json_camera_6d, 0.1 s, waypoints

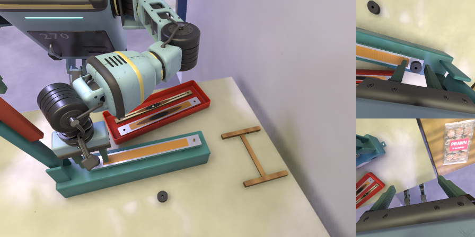R -473 -70 525, -4 61 79, -100 4 -8, 110. L -216 106 579, -3 61 79, -95 23 -21, 46. Base. Camera 636, 4 -61 -79
{"right": {"position": [-0.473, -0.070, 0.525], "rotation": [0.079, 0.794, -0.603, -0.996, 0.037, -0.081], "gripper": 0.110}, "left": {"position": [-0.216, 0.106, 0.579], "rotation": [0.310, 0.761, -0.569, -0.950, 0.227, -0.214], "gripper": 0.046}, "base": [0.000, 0.000, 0.000]}

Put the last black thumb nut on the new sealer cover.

{"right": {"position": [-0.473, -0.070, 0.525], "rotation": [0.079, 0.794, -0.603, -0.996, 0.037, -0.081], "gripper": 0.110}, "left": {"position": [-0.204, 0.102, 0.567], "rotation": [0.184, 0.784, -0.593, -0.982, 0.126, -0.138], "gripper": 0.046}, "base": [0.000, 0.000, 0.000]}
